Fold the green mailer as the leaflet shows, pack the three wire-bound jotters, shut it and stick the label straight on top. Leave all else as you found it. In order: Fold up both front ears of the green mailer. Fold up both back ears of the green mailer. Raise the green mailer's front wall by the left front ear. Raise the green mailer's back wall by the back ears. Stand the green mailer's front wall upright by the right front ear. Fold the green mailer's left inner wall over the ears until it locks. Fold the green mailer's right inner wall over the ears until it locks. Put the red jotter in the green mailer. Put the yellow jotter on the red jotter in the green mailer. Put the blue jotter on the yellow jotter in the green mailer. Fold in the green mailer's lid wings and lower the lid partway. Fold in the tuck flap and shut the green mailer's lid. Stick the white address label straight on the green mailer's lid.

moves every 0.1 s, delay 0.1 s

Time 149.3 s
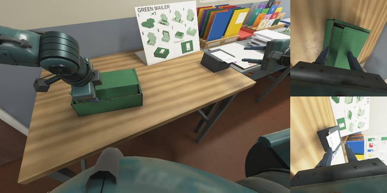C546 R612567384462537585484407533040e628547263 L452575330491590542480457588058e395500274 E486546

R499513505501500501500 L502503496488500497500
R498512505 L502503496488500497503
R499513505501499500500e499494506 L501503496487501497500e502504504
R498512505 L501503497487501497500
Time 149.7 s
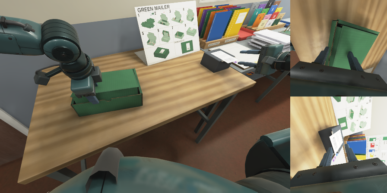C546 R611572387461535585485406532040e627545265 L453576329494596526478473594061e395502275 E486546

R498512506501500501500 L501504497488500497500
R498509507 L501505497489500497500
R498508507 L501506498491500498500
R497505508500500500497 L501507498492500498500
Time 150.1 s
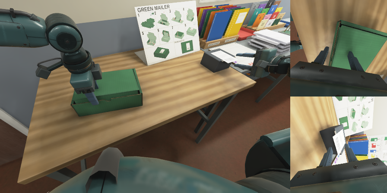C546 R610576389461534586486406530040e627543269 L453578328498599511478489597061e396505278 E486546

R496504509 L501508498493500498500
R495501509 L501508498494500499500
R496501508 L501509498494500499500
R497501506 L501507499495500499500
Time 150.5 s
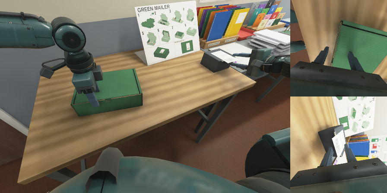C546 R608577393461533586486406530037e626539273 L453581327500600502478498597061e397508280 E486546

L500504499
L500504499
R500500500
R500500500499500500463
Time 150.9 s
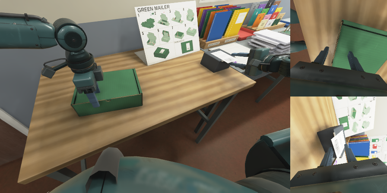C546 R608577394461534586486406530037e625538274 L453581327500600500477500597061e397508280 E486546

hold
hold
hold
hold
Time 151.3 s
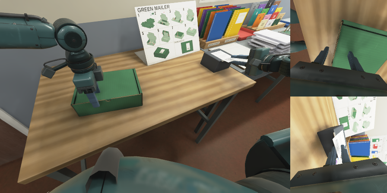C546 R608577394461534585486406531007e625538274 L453581327500600500477500597061e397508280 E486546

hold
hold
R500501500500500500500
R500496501
R500486502
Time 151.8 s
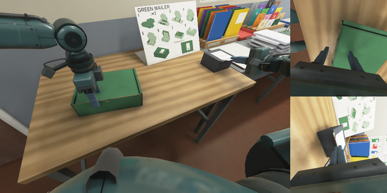C546 R608576394461534586486406531000e625538274 L453581327500600500477500597061e397508280 E486546

R499475502
R499471502501500500500
R499471502
R500473502
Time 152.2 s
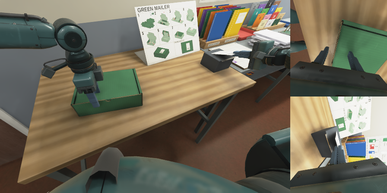C546 R608567394461534586486406530000e626539273 L453581327500600500477500597061e397508280 E486546

R500479502
R500489501
hold
hold
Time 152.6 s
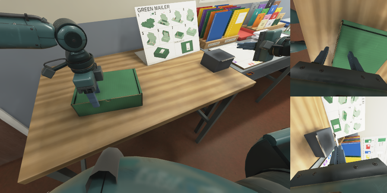C546 R608560395461534586486406530000e626539273 L453581327500600500477500597061e397508280 E486546

hold
R481500496499500500500 L499490502498501499490
R463499491497501500500 L497477506499501499481
R451497487497502499500 L494471514500500498500
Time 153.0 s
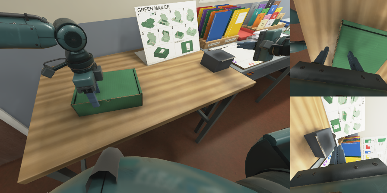C546 R603560393461535585486406532000e626540271 L453578328501600499478501598052e397507279 E486546

R449497485497502499500 L491474521501500497487
R448498485497502500500 L489478527501500495500e502499501
R447499484497502500500 L487480529501500495492e503500502
R447499484498502500500 L487480529501500495500e505501504
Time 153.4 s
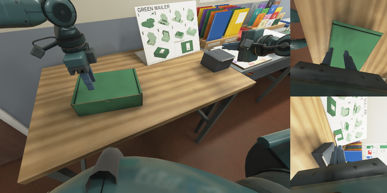C546 R582559388464539585486408536000e626540271 L449568337506600500478501598030e397506280 E486546

R447498484498502500500 L488480529501500495492e506502506
R448499483498502500500 L488481529502500495500e508502507
R448499483498502500500 L489483527502500496500
R449501483 L492489517501500498500
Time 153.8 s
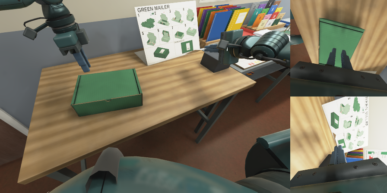C546 R560558381467541585486409539000e625535277 L444559349513599502478501598018e401507282 E486546

R448500483499502500500
R449500482499502500500
R449500481499502500500
R449501481499502500500
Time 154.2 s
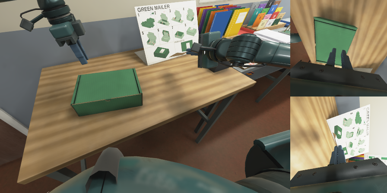C546 R538557374470543585486410540000e618527290 L442557351514599502478501598018e401508283 E486546

R448501481500502500500
R449501481501502500500
R449501481501502500500
R449501480501502500500e449483539
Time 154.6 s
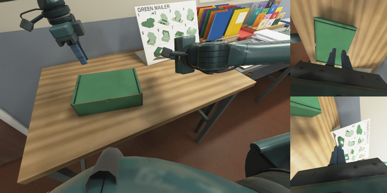C546 R517558366473542587487409540000e602520307 L442557351514599502478501598018e401508283 E486546

R449501480501502500500e443484536
R450501479501502501500e440488531
R450502479501502501500e437493526
R450502479502502500500e435496521
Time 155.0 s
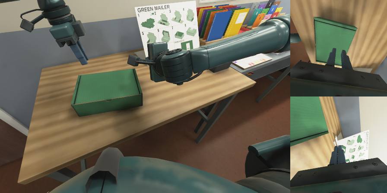C546 R496558357475540588490409539000e577515321 L442558351514599502478501598018e401508283 E486546

R450502479502502500500e433498515
R450502478503502501500
R451502478503502501500
R454503479503501501500e438496496
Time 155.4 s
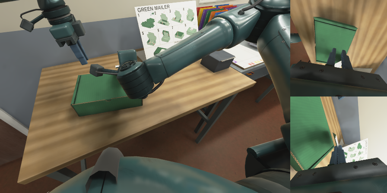C546 R475559349478537590491407536000e550516325 L442558351514599502478501598018e401508283 E486546

R460502481503501501500e445485489
R476501488e465486489
hold
R500501501
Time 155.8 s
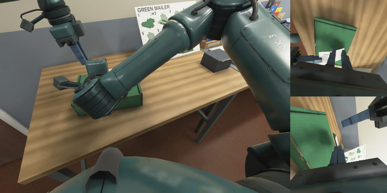C546 R461559342479533592493406533000e535511322 L442558351514599502478501598018e402508283 E486546

R500500501500500500500
hold
R500502500
R501510499499500500500
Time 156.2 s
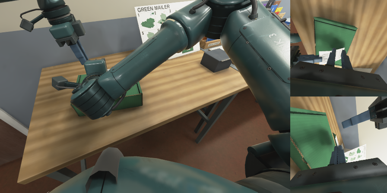C546 R461559343479534592493406533000e534511322 L442558351514599502478501598018e401508283 E486546

R501519498498500499500 L502502500
R502521495496500499500 L509510502
R502517494494500499500 L518519504
R502513494492500498500 L523524505
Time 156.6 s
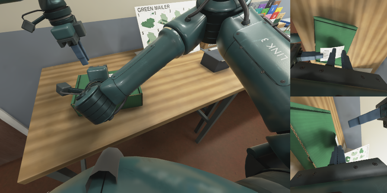C546 R462566341480537591492407536000e533515323 L445560352514599502478501598018e403509285 E486546

R501511495492500498500 L523525505
R501511496492500498500 L521525505
R500511497493500498500 L517525504e510508508
R500510498493500499500 L513525503
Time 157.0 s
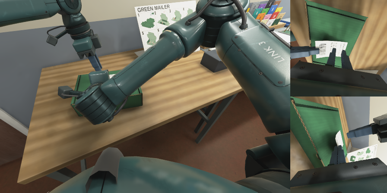C546 R462571339481548586489412547000e534517324 L454571354514599502478501598018e408514289 E486546

R501509499494500499500 L509523502
R501506500 L505519501
R501503500499500500512 L502514500
L500508500
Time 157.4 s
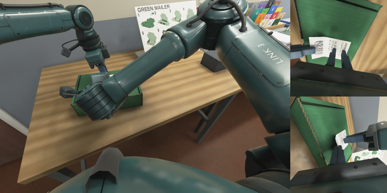C546 R462574339481554582488416552000e535518324 L457579355514599502478501598018e409517291 E486546

hold
hold
R501499498
R502493490
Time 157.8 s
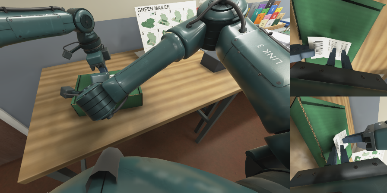C546 R462575339481554582488416552012e535519325 L457580355514599503478501598018e409517291 E486546

R505487481499500499503 L500504499
R511480475 L501496494
R519476476497500499513 L502488488
R532476490493500498500 L505487478e488487490
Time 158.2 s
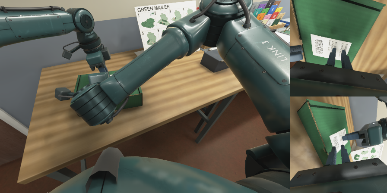C546 R466568330481555581488416554019e537514323 L457579353514599502478501598018e407516290 E486546

R544479508489500497515 L506494470e485487488
R550482518487500497500 L506503472e487492490
R550482519487500497515 L504508480e491496493
R550481519487501497500 L502512489e495502498
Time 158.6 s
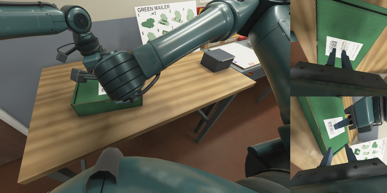C546 R484560333483568572485426566043e564510323 L460577343514599503478501598018e402512285 E486546

R550482519487501497513 L500510496
R547483518488500497500 L496492499
R541485515490500497500 L490473498500500500509
R524491508494500498500 L477464493
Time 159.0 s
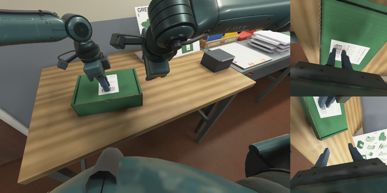C546 R504553340486580558482440578060e587513315 L459577341514599502478501598019e400511284 E486546

R509496503 L464466487500500500516e477486476
L455472484e472489471
L452475482499500500515e471494469
L450477482e471497468
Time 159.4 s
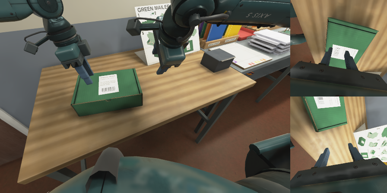C546 R508551342487582555482443580060e590513314 L444564335514599503478500598043e389507272 E486546

L450477482500500500513e474499469
L454479483e478500470
L460482485e483501475
L476489491
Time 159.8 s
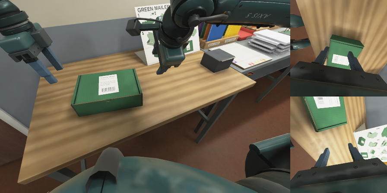C546 R508551342487582555482443580060e589513314 L424554328514599503478500598060e379507260 E486546

L491496497
hold
hold
hold
